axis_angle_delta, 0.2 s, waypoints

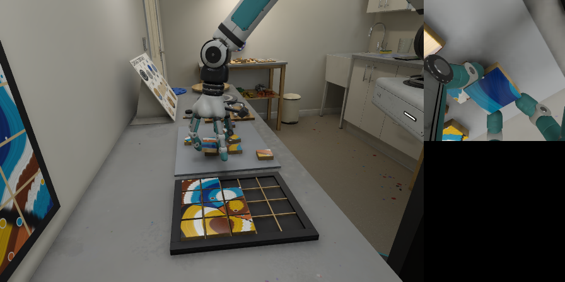R 630 79 57, 11 8 -99, 94 31 13, 47, tips 0 -31 147, 106 -35 135, 19 26 147, -18 26 147, -106 -35 135. Camera 451 714 364, 23 -88 -41, -97 -24 -4

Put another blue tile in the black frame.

position: -3.7 5.6 0.1; rotation: 0.71 -0.65 0.28 1.8; gripper: 3.2; thumb: 0.0 0.4 -0.1; index: 0.1 0.0 0.0; middle: -0.1 -0.3 -0.1; ring: 0.1 -0.2 -0.1; little: 0.0 0.0 0.0
